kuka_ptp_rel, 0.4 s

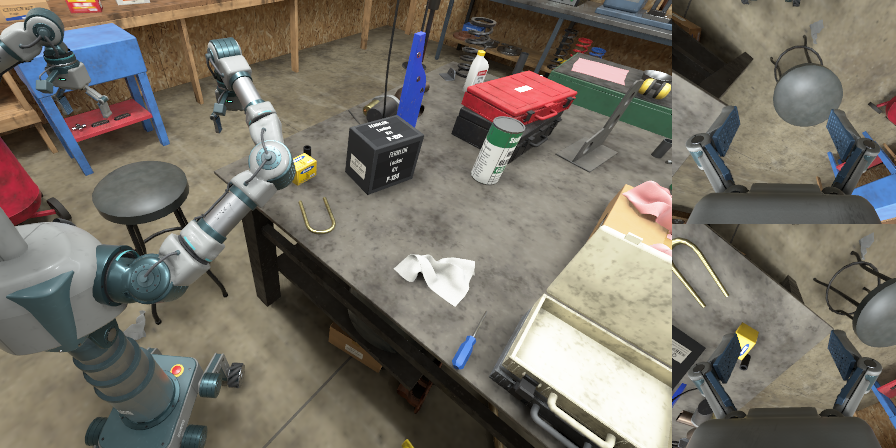R joints 130 43 -93 77 -69 115 -141, 510 -295 1186, 0 0 -100, 0 100 0, 96. L joints 130 23 -84 76 -62 115 -120, 479 106 1222, 0 0 -100, 0 100 0, 96. Torso joints 283. Base. Camera -348 -599 1728, 70 0 -72, 6 -100 6

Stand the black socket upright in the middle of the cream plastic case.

R: PTP_REL {A1 0.18, A2 0.11, A3 0.08, A4 0.45, A5 0.15, A6 0.05, A7 0.38}
L: PTP_REL {A1 0.12, A2 0.32, A3 0.11, A4 0.52, A5 0.16, A6 -0.02, A7 0.27}
SET_base({forward 89.7, left -32.8, turn_left 7.61})
